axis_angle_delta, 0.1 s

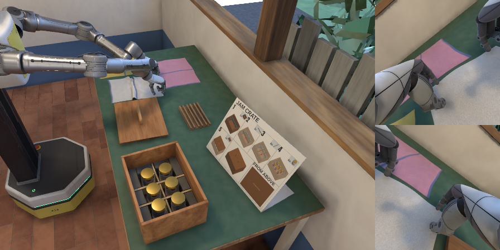R 800 -87 16, 0 3 -100, 100 -3 0, 22, tips 14 24 134, 16 77 136, 7 47 80, -11 43 72. L 805 91 17, 0 -3 -100, -100 3 0, 25, tips 14 -21 134, 16 -78 135, 6 -47 80, -11 -44 71. Base. Camera 503 -1464 1046, 25 69 -68, 95 -32 2

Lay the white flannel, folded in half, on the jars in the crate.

right position: 1.0 -0.1 -0.2; rotation: 0.19 -0.98 0.09 0.1; gripper: 2.7; thumb: 0.0 -0.1 0.0; index: -0.1 0.8 0.0; middle: 0.0 0.0 0.0; ring: 0.0 0.0 0.0
left position: 1.1 0.0 -0.2; rotation: 0.93 -0.01 0.36 0.1; gripper: 2.8; thumb: 0.0 0.1 0.0; index: -0.1 -0.8 0.1; middle: 0.0 0.0 0.0; ring: 0.0 0.0 0.0
base: 0.0 0.0 0.0
